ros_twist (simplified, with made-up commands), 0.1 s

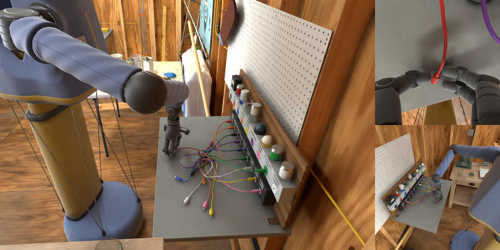R 551 -5 12, -2 1 -100, -10 -99 -1, 20, tips 0 -24 159, 15 18 161, -15 20 160. Base. Camera 874 -969 837, -21 81 -54, 97 26 1

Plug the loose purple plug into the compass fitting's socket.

twist: {linear: {x: -0.006, y: -0.004, z: 0.087}, angular: {x: 0.00, y: 0.00, z: 0.00}}
gripper: {position: 0.022}
thumb: {thumb_x: 0.000, thumb_y: 0.000, thumb_z: 0.000}
index: {index_x: 0.000, index_y: 0.000, index_z: 0.000}
middle: {middle_x: 0.000, middle_y: 0.000, middle_z: 0.000}
cmd_vel: {linear: {x: 0.000, y: 0.000}, angular: {z: 0.00}}
